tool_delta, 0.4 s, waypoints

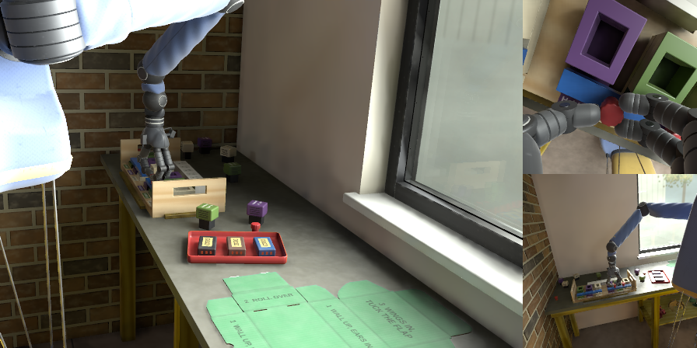R -323 588 1878, 0 100 0, 71 0 -70, 16, tips 0 -21 158, 15 18 160, -15 16 160. Base. Camera 1518, 2 28 96, 100 -6 0

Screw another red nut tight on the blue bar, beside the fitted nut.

R500500500500500596485t500517491i500485493m500486492 B500500500
